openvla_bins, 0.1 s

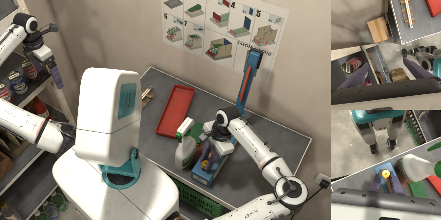R 151 196 1286, -19 68 71, -43 -70 56, 27. L -452 -130 1355, 4 61 79, 74 52 -43, 128. Camera 1253, -4 -61 -79

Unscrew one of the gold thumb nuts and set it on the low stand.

128 128 128 129 149 155 73 128 128 128 128 128 128 255
